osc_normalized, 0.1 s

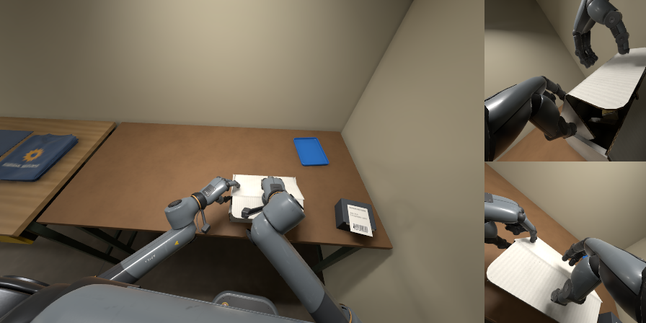R 445 -26 200, 15 2 -99, 98 10 15, 64, tips 17 6 124, 27 87 125, 6 87 124, -16 87 121. L 487 107 143, 47 -41 -78, -68 40 -62, 26, tips 17 -17 123, 26 -75 125, 6 -44 75, -13 -40 67. Base. Head 9 49. Camera 128 12 745, 65 10 -75, 15 -99 0

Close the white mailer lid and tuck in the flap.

[0.004, 0.001, -0.026, 0.000, 0.000, 0.000, -0.35, 0.000, 0.000, 0.000, 0.000, 0.000, 0.000, 0.000, 0.000, 0.000, 0.000, 0.000, 0.000, 0.000, 0.000, 0.000, 0.000, 0.000, 0.000, 0.48, 0.000, 0.000, 0.000, 0.000, 0.000, 0.000, 0.000, 0.000, 0.000, 0.000, 0.000, 0.000, 0.000, 0.000, 0.000, 0.000, 0.000]
